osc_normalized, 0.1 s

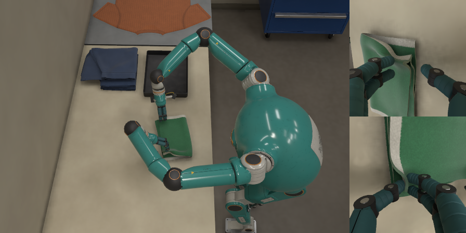R 529 -97 48, -14 35 -93, -30 88 38, 0, tips 0 -11 146, 12 6 147, -12 6 149. L 506 91 48, -49 -13 -86, 83 23 -51, 40, tips 0 29 145, 12 -28 146, -12 -28 146. Base. Camera 306 1023 1651, 8 -58 -81, -99 -14 0

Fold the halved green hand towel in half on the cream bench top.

[-0.001, -0.005, 0.021, 0.046, 0.020, 0.055, 1.00, 0.000, 0.000, 0.000, 0.000, 0.000, 0.000, 0.000, 0.000, 0.000, 0.000, 0.000, 0.000, 0.000, 0.000, 0.000, 0.37, 0.000, 0.000, 0.000, 0.000, 0.000, 0.000, 0.000, 0.000, 0.000, 0.000, 0.000, 0.000]
